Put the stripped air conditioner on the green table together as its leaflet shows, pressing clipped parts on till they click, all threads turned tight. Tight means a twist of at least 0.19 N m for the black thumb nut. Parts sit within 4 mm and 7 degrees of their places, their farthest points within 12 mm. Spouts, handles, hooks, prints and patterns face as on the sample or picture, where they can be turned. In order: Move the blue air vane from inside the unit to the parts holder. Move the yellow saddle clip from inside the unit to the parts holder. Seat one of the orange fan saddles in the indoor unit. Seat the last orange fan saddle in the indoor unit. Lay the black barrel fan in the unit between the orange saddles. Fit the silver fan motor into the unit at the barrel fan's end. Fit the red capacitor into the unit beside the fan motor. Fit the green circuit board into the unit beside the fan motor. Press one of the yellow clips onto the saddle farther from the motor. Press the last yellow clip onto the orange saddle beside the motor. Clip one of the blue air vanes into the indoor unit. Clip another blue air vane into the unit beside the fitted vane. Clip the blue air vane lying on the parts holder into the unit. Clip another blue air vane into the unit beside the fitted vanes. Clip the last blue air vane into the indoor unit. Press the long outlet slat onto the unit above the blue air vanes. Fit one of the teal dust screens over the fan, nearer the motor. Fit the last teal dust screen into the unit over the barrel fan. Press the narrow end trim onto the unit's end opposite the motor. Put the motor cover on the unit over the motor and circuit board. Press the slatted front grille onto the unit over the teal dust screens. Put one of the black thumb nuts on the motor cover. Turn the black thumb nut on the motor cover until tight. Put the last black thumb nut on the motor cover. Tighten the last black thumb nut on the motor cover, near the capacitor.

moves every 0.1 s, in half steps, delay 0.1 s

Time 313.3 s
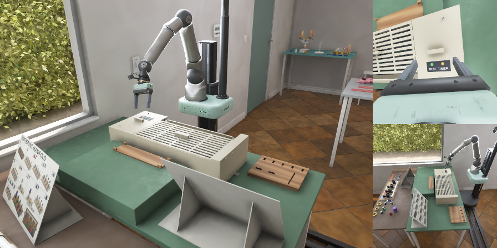C523 R439627603493588454415520550091e499515668

R499508570511444514500
R504508564510448512500e487496526
R506508560508450510500e489496528
R506506558506454508500
R508504552506458506500
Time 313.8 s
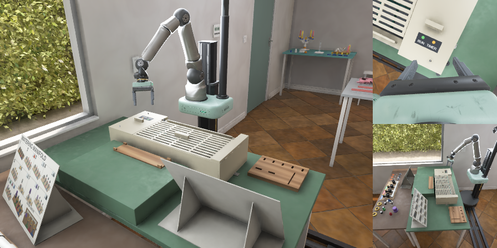C523 R439629621504592461400505502091e496514675

R508502548504462506500
R506502542504466504500
R507502536504470504500
R507502530502476504500
R507502526500482502500e497498514
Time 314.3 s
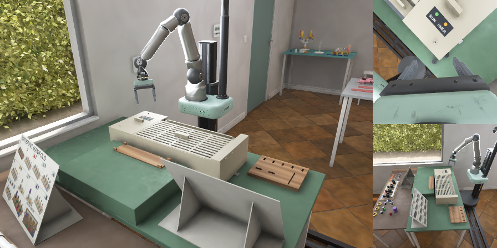C523 R442630633512594467405501469091e496513678

R503502518500486500500e496500512
R502500512502490500500e498500506
R502500506
R500500502500498500500
hold
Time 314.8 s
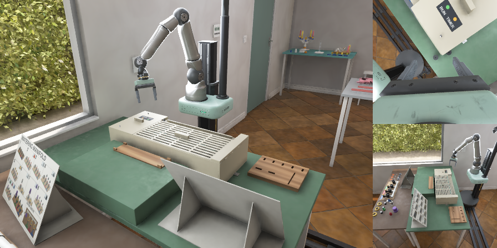C523 R442630637514594469409500459091e496513680

hold
R500514500500502500480
R500528500500500500460
R500540500500500500460
R502546500500500500477
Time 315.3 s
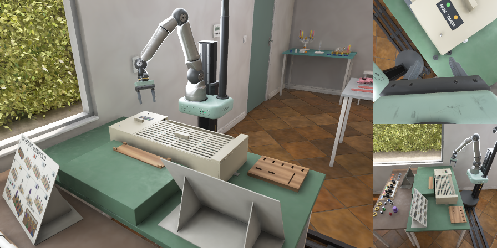C523 R442634637514594469409500459049e492514677

R500532500
R500512500
R500502500
hold
hold
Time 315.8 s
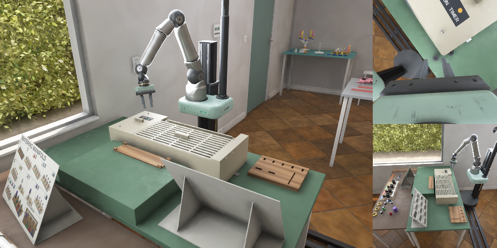C523 R442640637514594469409500459035e489516676

hold
hold
R500510500
R502524500
R502542500
R502556500
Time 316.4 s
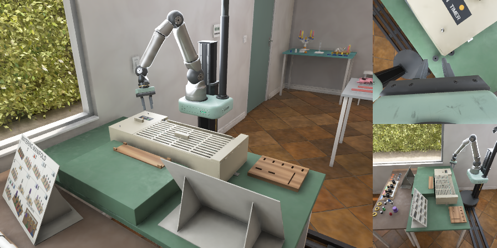C523 R443645637514594469409500459035e485517673

R500566500
R500566502
R500556500
R500542500
R500524500
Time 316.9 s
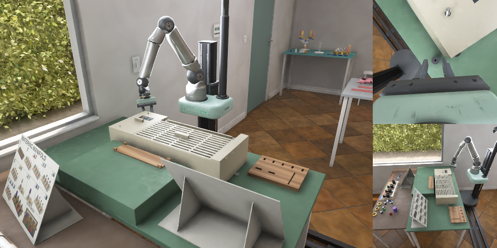C523 R443661637514594469409500459035e472525668

R500510500
hold
hold
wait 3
R500510500
R500522500500502500500
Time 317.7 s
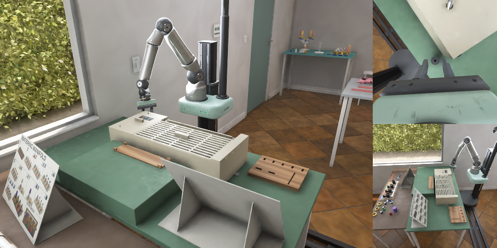C523 R443663637514594469409500459035e470526668

R500534500e472520491
R502540500e466524489
R500534500
R500522500
R500510500
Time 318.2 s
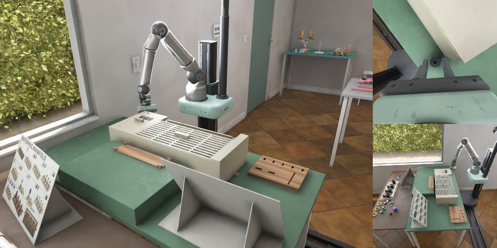C523 R443671637514594469408500460035e462531666

hold
R500500500
R500500500500500500465
hold
hold
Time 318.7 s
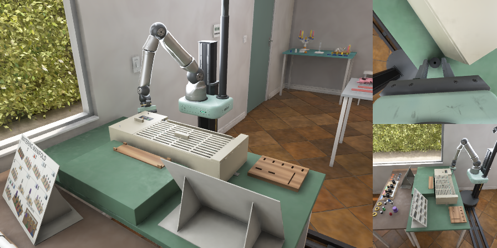C523 R443672637514594469408500460026e462532666

hold
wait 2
R500490500
R500474500
R500452500
R500432500
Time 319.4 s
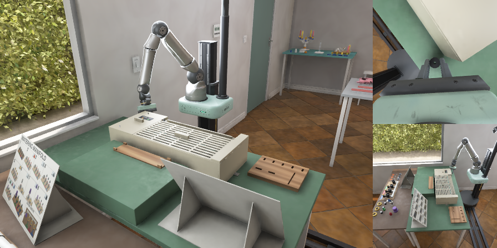C523 R443666637514594469408500460026e467528667

R500416500
R500406500
R500402500
R502406496500494500500
R503422480502476502500
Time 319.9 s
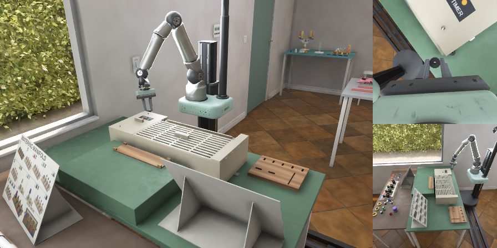C523 R443641637514594469409500458026e488516675

R503442462502456502500
R504464448502444500500
R506482444502440500500
R504498444500442500500
R504508450498446498500
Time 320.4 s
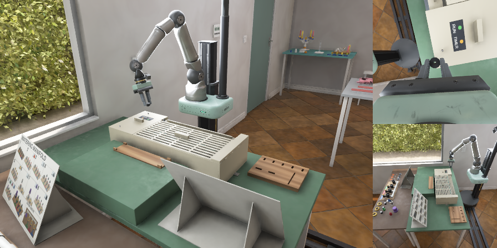C523 R444632624526595481441500419026e488517670

R503512462498456498500
R503512476498470498500
R503508486498484498500
R500504494
R502502500500498500500
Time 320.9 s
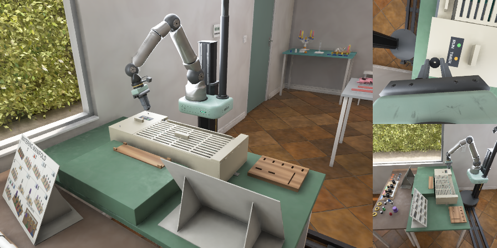C523 R445634617532594487463500407026e483521665

hold
hold
R500500500
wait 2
R500510500e500504490
R500520500
R500520498
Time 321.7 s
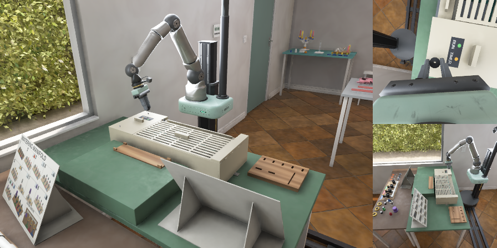C523 R445636617532594488464500407026e482522663

R500516500
R500514500
R500512500
hold
hold
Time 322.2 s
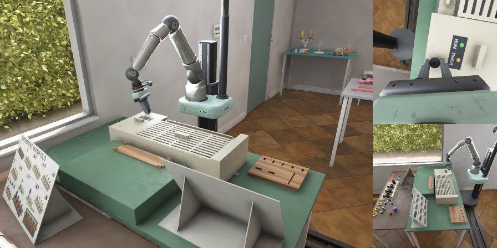C523 R445640617532594487464500407026e481523662

R498502500500500500512
hold
hold
R500500500
hold
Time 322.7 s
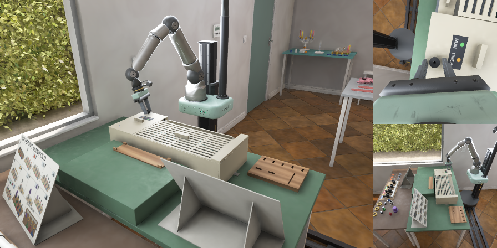C523 R445640617532594488464500407038e480523662

R500500500504500506500
R500502500505500516500
R500502498509500526500
R500502500513500532500
R500500500513500532500
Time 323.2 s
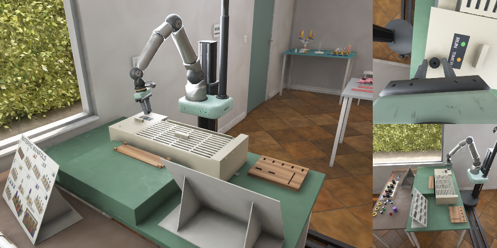C523 R445640617514599494464500407038e488520661

R500500502511500526500
R498500500505500516500
R498502500504500508500
R500500500502500504500
hold
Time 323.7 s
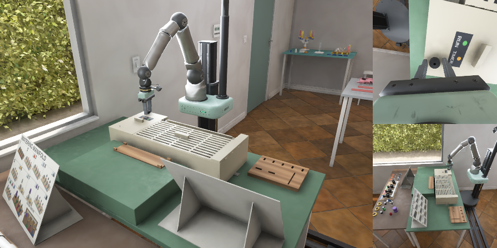C523 R445640617500600500464500407038e493519660

hold
hold
hold
R500500500500478500500
R500502500500456500500
R500500500500438500500
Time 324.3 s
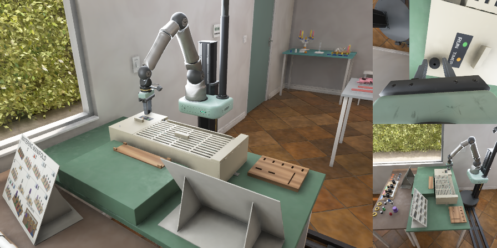C523 R445640617500600500475500403038e492519661

R500500500500426500500
R500500500500432500500
R500500500500448500500
R500500500500472500500
hold
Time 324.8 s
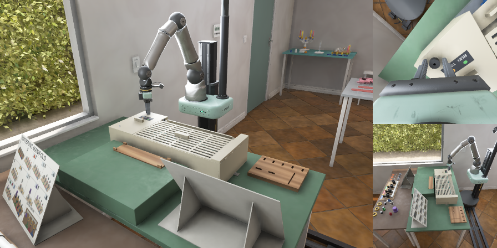C523 R444640617500600500531500405038e490519663

hold
R500500500500500500482
hold
hold
hold
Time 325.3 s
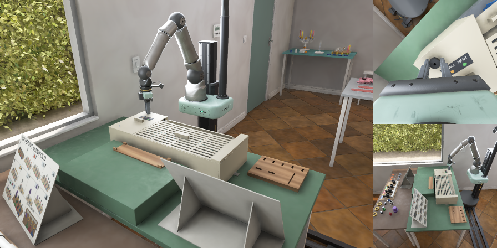C523 R444640617500600500533500405026e490519663

R500500500500500500492
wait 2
R500500500500528500500
R500500500500558500500
R500500500500582500500e517502485
R500500500500598500500
R500500498500606500500
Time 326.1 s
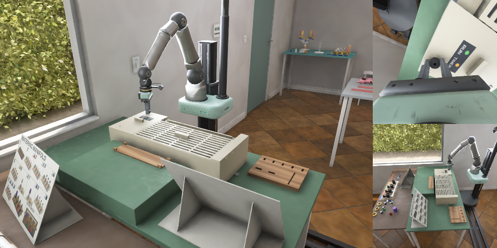C523 R444640617500600500474500403026e493519661

R500500498500606500500
R500500498500606500500
R500500498500606500500
R500500498500606500500
R500500498500608500500e521504479
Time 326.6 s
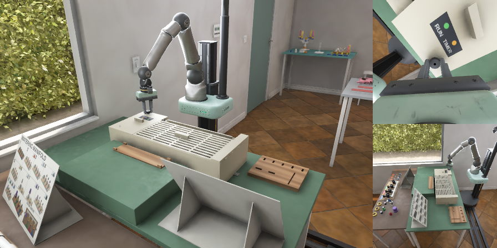C523 R445640617500600500404500473026e497519657

R500500498500608500500
R500500498500606500500
R500500498500606500500
R500500498500606500500
R500500498500608500500e525510473
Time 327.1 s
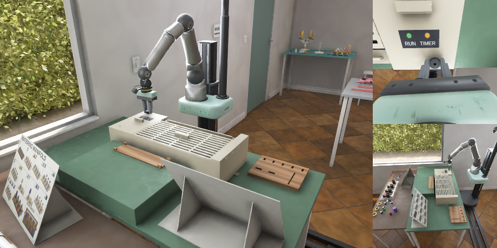C523 R445641617500600500427500569026e502521651

R498500498500608500500
R498500498500606500500
R498500498500606500500
R498500498500606500500
R498500498500606500500e531518465
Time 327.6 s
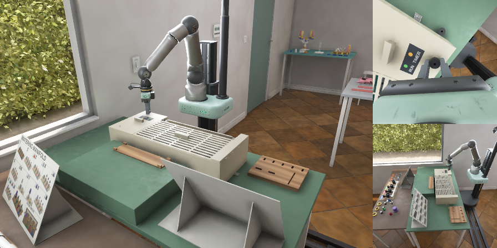C523 R445641617500600500522500598026e509524644

R498500500500608500500
R498500500500608500500
R498500500500606500500
R500500500500606500500e534530459
R500500500500608500500
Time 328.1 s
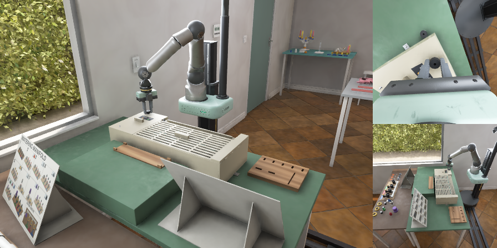C523 R445641617500600500595500531026e518531634

R500500500500608500500
R500500500500606500500
R500500500500606500500
R500500500500606500500e527544461
R500498500500604500500
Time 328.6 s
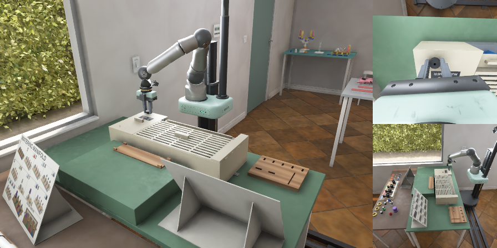C523 R445641617500600500575500434026e525542623

R500498500500588500500
R500498498500566500512
R500498498500538500500
hold
hold
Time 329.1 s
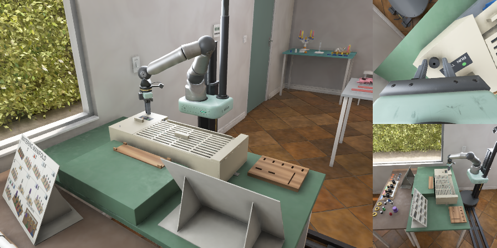C523 R444640617500600500532500405038e528548618

hold
hold
R500502502500484500500
R502500502500470500500
R500500502500468500500
R500500502500464500500e496490508
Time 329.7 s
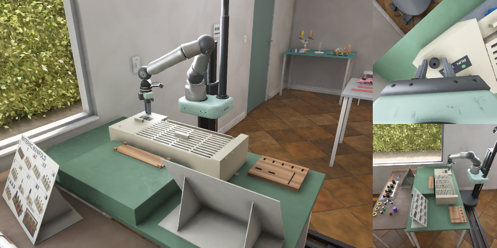C523 R445641617500600500546500411038e527545620

R500500500500438500500
R500500500500408500500
R500500500500396500500
R500500500500394500500
R500498500500394500500
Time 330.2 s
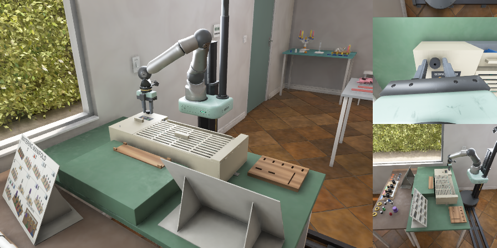C523 R445641617500600500594500467038e522536628

R500498500500394500500e475468535
R500500500500394500500
R500500500500394500500
R500500502500394500500
R500500500500394500500
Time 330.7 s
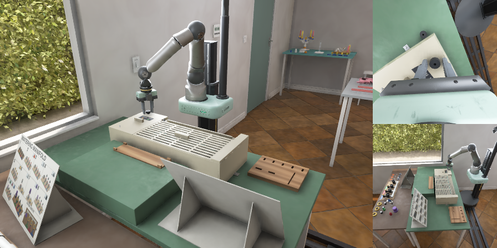C523 R445641617500600500577500564038e513527639

R500500500500394500500
R500500500500394500500e477484527
R500500500500394500500
R500500500500394500500
R500500502500394500500
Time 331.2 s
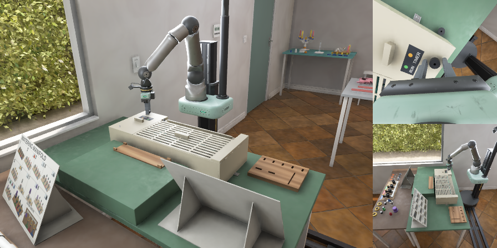C523 R445641617500600500484500599038e506522647

R500500500500394500500
R500500500500394500500
R500500500500394500500
R500500500500394500500e485496515
R500500500500394500500
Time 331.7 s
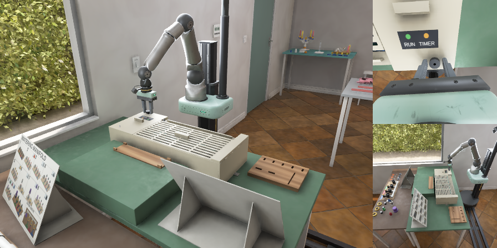C523 R445641617500600500407500537038e500520654

R500500500500394500500
R500500500500394500500
R500500500500394500500
R500500500500392500500
R500500500500392500500
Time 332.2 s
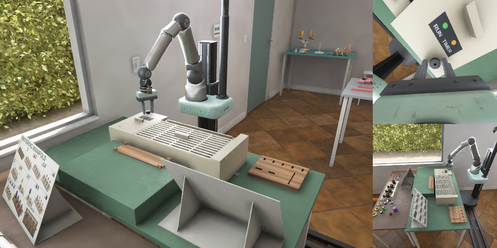C523 R445641617500600500421500439038e495519659

R500500500500394500500
R500500500500394500500e490498512
R500500500500396500500
R500500500498412500500
R500500500498432500500
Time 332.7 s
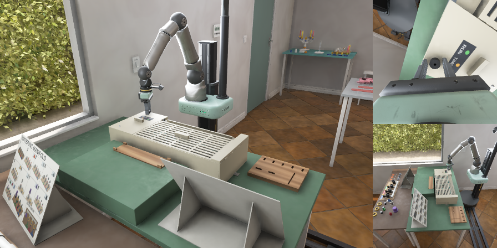C523 R445641617500600500509500400038e491519663

R500500500500462500500
hold
hold
R502500500500500500482
hold
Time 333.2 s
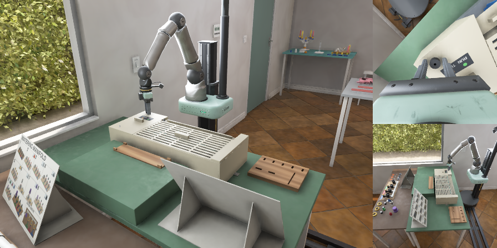C523 R445641617500600500533500405037e490519663

hold
hold
R500500500500502500492
hold
hold
R500500500500528500500
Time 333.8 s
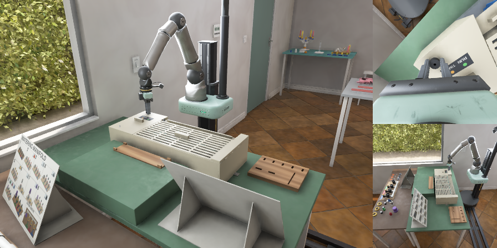C523 R445641617500600500532500405026e490519663

R500500500500558500500
R500500500500580500500
R500500500500598500500
R500500500500606500500e519500481
R500500500500606500500
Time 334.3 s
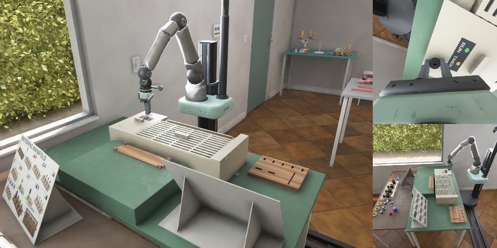C523 R445641617500600500464500407026e493519660

R500500500500606500500
R500500502500606500500
R500500502500608500500
R500500502500608500500
R500500500500606500500e523506479
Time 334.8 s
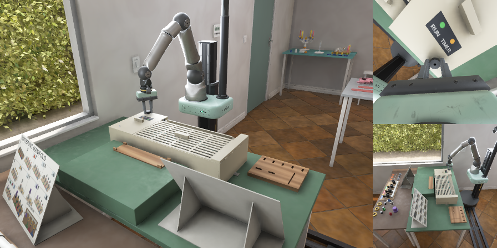C523 R445641617500600500401500484026e498520656

R500500500500606500500
R500500502500606500500
R500500502500608500500
R500500502500608500500
R500500500500606500500
